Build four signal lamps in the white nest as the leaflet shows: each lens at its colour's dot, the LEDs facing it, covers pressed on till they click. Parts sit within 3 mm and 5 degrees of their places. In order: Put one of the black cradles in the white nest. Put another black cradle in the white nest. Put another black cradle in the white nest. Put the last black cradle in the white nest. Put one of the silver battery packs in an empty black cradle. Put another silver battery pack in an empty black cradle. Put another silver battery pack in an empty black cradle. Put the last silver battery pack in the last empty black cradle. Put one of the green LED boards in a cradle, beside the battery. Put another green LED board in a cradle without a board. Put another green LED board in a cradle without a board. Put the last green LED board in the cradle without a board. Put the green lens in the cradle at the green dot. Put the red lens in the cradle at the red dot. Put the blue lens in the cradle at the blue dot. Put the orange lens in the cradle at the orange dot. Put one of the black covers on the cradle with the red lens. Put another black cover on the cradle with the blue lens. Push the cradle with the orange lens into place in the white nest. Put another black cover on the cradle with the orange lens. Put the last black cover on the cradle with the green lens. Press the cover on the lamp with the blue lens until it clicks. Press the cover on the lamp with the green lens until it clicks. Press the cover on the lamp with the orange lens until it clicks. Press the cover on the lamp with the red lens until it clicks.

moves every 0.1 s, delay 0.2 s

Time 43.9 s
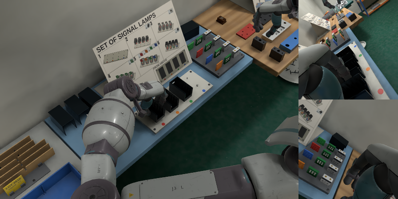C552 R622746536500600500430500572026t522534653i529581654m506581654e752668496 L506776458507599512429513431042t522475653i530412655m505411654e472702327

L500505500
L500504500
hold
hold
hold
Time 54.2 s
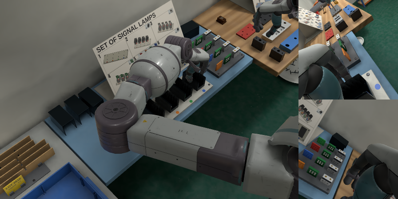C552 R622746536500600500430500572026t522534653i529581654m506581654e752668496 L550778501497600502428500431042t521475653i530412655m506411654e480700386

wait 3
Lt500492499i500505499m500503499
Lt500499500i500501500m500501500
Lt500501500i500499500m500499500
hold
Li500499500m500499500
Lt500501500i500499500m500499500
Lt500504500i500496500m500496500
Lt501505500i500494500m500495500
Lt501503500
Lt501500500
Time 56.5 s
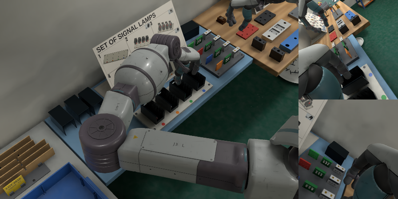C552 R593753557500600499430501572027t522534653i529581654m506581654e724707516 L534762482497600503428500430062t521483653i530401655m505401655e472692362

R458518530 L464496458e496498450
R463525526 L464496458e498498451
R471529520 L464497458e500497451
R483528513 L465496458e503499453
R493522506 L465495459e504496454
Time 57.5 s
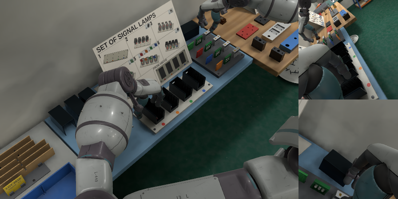C552 R571770573500600500430500572027t522534653i529581654m506581654e699726522 L499757440499600502428500430062t521483653i530401655m505401655e473690315

L465496459
L465496459
L465496459
L466496461e511494475
L470497465498500499500
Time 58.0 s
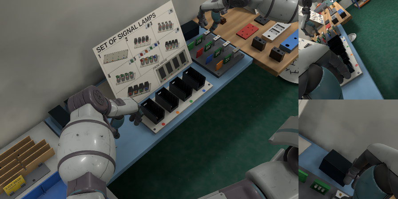C552 R571770573500600500430500572027t522534653i529581654m506581654e699725522 L478754416499600502428500430062t521483653i530401655m505401655e480688292

L476497473
L484499482
L492500492
hold
hold
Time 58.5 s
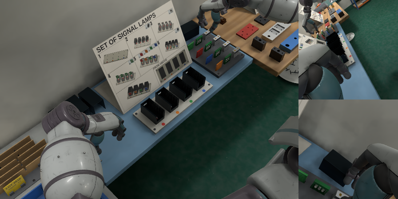C552 R571770573500600500430500572027t522534653i529581654m506581654e699725521 L468753403500600500428500430062t521484653i530401655m505401655e484687285

hold
R500509500 L500500500
R501518501
R501522501
R501518500
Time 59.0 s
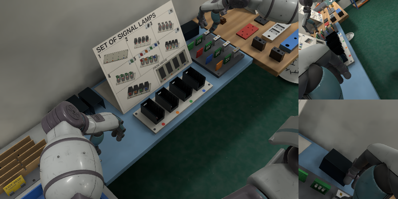C552 R571773573500600500430500572027t522534653i529581654m506581654e699726521 L468753403500600500428500430062t521484653i530401655m505401655e484687285

R500510499
hold
R500500500
Rt500501500i500499500m500499500
Rt500504500i500496500m500496500
hold
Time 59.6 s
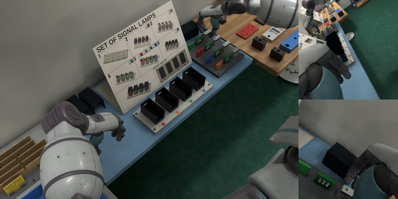C552 R571779573500600500430500572027t522534653i529581654m506581654e699728520 L468753403500600500428500430062t521484653i530401655m505401655e484687285

Rt500503500i500496500m500496500
Rt500503500i500496500m500496500
Ri500496500m500496500
Rt499503500i500496500m500496500
Rt499498500i500496500m500496500
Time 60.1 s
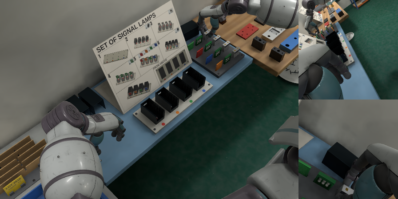C552 R571779573500600500430500572016t522539653i529575654m506575654e699728520 L468753403500600500428500430062t521484653i530401655m505401655e484687285

Rt500501500i500499500m499500500
Rt501508498i500497498m500500499
Rt501514496i500494497m500498498
Rt501513496i500493497
R500498500i500492498m500496499
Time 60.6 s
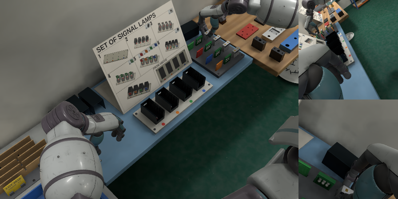C552 R571779573500600500430500572013t522540653i529573654m506574654e699728520 L468753403500600500428500430062t521484653i530401655m505401655e484687285

R500486500e499491504
R500471500
R498458496
R495455489499500499500
R488464475500500499500
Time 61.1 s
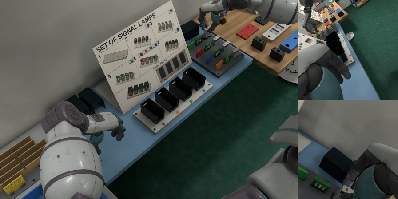C552 R571771573500600500430499572011t522542652i530573654m506574654e700725521 L468753403500600500428500430062t521484653i530401655m505401655e484687285

R481479460501500498500
R477491452
R477496451501500498500e479506503
R477500450
R476500450501500498500
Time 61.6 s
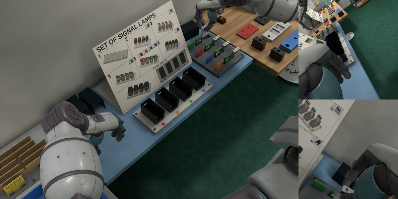C552 R562758553502600502431500572011t522542652i530573654m506574654e692725524 L468753403500600500428500430062t521484653i530401655m505401655e484687285

R475500450
R474499451501499498500
R473500452e462512499
R472501453501500498500e458511498
R471500454e455511497
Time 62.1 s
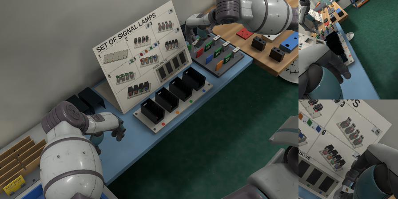C552 R548758527504600504430500572011t522542652i530573654m506574654e675732524 L468753403500600500428500430062t521484653i530401655m505401655e484687285

R470499454501500498500e452511495
R469500454e450510492
R467499455501500499500t501511497m501495498e449508490
R467501456501500498500
R467500457
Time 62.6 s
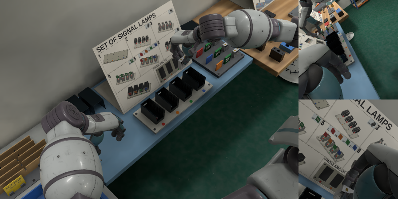C552 R534758505506600505431501572011t522542652i530573654m506574654e655736521 L468753403500600500428500430062t521484653i530401655m505401655e484687285

R466499457502499499500
R467500456502499499500e449502482
R467500456501500498500e449499480
R467499457501500499500e451500477
R468501458501500499500e454501475
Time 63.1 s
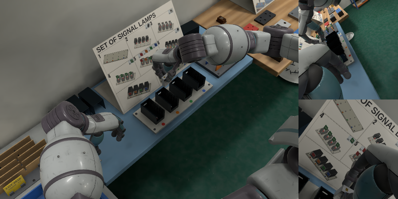C552 R516758482509599508430501572011t522541652i530573654m506573654e628740513 L468753403500600500428500430062t521484653i530401655m505401655e484687285

R470503461501500499500e459499477
R477505470e470492486
R485508480501500500500e481487495
R493506491e492490500
hold
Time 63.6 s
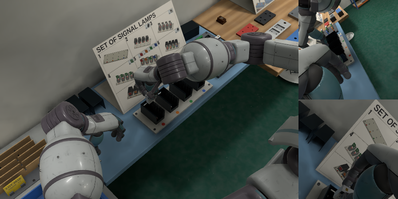C552 R501760463512599509431501572011t522541652i530573654m506573654e605739502 L467753403500600500428500430062t521484653i530401655m505401655e484687285

hold
hold
hold
R500502501501500500500e500496503
R500504501502500500500e500491505
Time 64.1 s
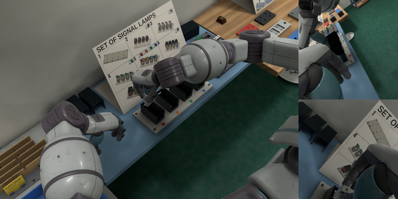C552 R500761461511599509431501572011t522541652i530573654m506573654e603736502 L468753403500600500428500430062t521484653i530401655m505401655e484687285

R500505502502499500500e500489506
R500505501502499501500e500490506
R500506501e501496503
R499504500
R499504500
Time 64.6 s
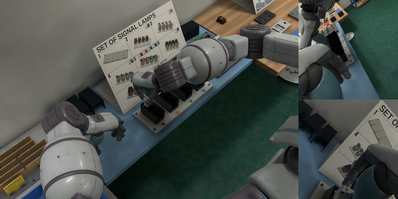C552 R500763462510599513430498571011t522541652i530573654m506573654e603732504 L468753403500600500428500430062t521484653i530401655m505401655e484687285

R499503499
R500502500499500501500
R501503501498500502500
R503505503496500504500
R504505504494500506500
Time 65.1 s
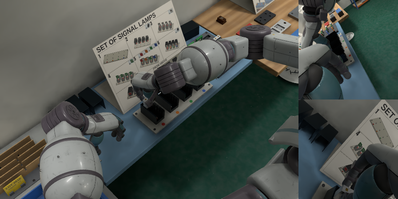C552 R500765462509599511430498571011t522541652i530573654m506573654e604733504 L468753403500600500428500430062t521484653i530401655m505401655e484687285

R504504504494500506500
R504503503495500505500
R502505501497500503500
R500506500
R500506500
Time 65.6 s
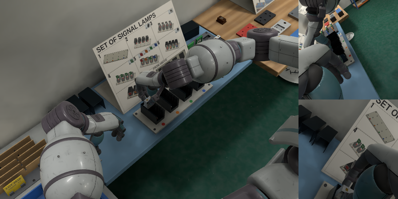C552 R501767463501600503430498572011t522541652i530573654m506573654e611738506 L468753403500600500428500430062t521484653i530401655m505401655e484687285

R500506501t502511497
R500505501e501499501
R500505500
R500505500
R500506499
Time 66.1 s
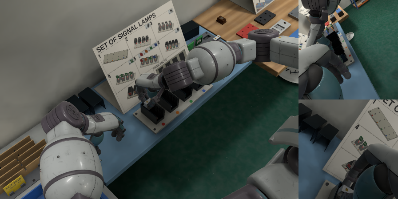C552 R501770463500600503430498572011t522541652i530573654m506573654e613739506 L468753403500600500428500430062t521484653i530401655m505401655e484687285

R500506500
R500506500
hold
hold
R500500500
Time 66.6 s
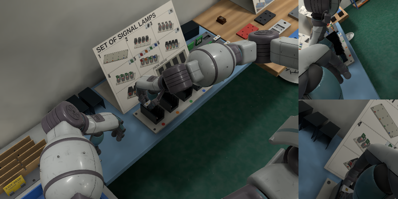C552 R501773463500600503430498572011t523541652i530573654m506573654e614740506 L468753403500600500428500430062t521484653i530401655m505401655e484687285

hold
Rt501509498m500496498
Rt500504499i500497499m500498499
Rt500500499i500501500m500501500
Rt500500499
Rt501500500i500501500m500501500
Rt500499500i500501500m500501500
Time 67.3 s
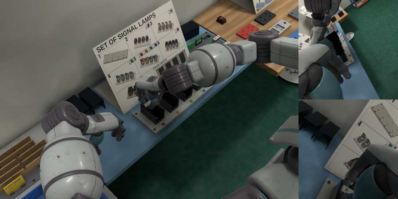C552 R501773463500600503430498572013t522540653i530573654m506573654e614741506 L468753403500600500428500430062t521484653i530401655m505401655e484687285

Ri500502500m500502500
R503491503t500496500i500506500m500506500
R506480508t499495500i500509500m500509500
R515477519i500506500m500506500e515488516
R525483531t499499500i500502500m500502500e530488522
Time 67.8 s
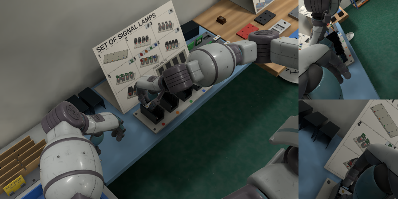C552 R501772464500600503430498572018t522538652i530576654m506577654e614740506 L468753403500600500428500430062t521484653i530401655m505401655e484687285

R532490540e541491524
R533495542e546493522
R533499542499500500500e548494519
R532500542e549493517
R533501542e549492515
